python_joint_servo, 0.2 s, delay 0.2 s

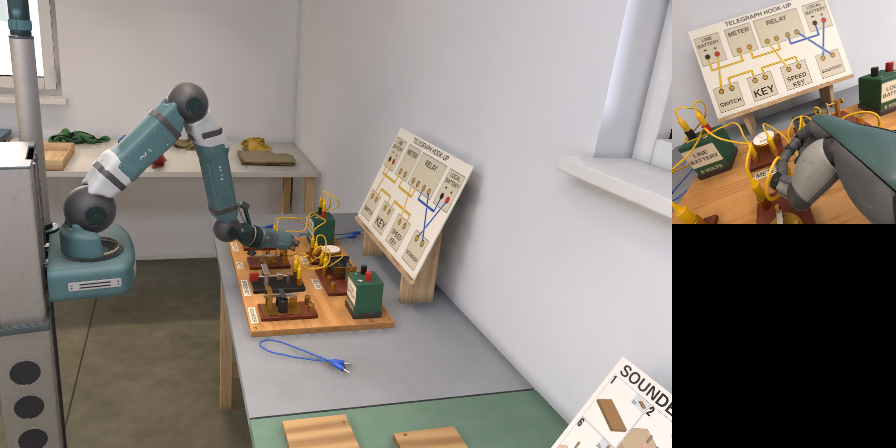R joints -11 38 130 -54 69, 603 143 89, 52 68 -52, 79 -61 1, 0, tips 18 38 105, 19 51 108, 6 44 67. Torso joints 649. Base. Camera 38 -1443 755, 39 86 -33, 92 -39 7
arm.servo_j([-0.192, 0.670, 2.270, -0.941, 1.212])
arm.gripper.move(0.000)
arm.move_thumb(0.018, 0.038, 0.105)
arm.move_index(0.019, 0.051, 0.108)
arm.move_middle(0.006, 0.044, 0.067)
torso.move(0.649)
base.move(0.000, 0.000, 0.000)

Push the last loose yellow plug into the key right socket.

arm.servo_j([-0.196, 0.706, 2.257, -0.954, 1.216])
arm.move_thumb(0.018, 0.042, 0.105)
arm.move_index(0.020, 0.046, 0.105)
arm.move_middle(0.006, 0.044, 0.069)
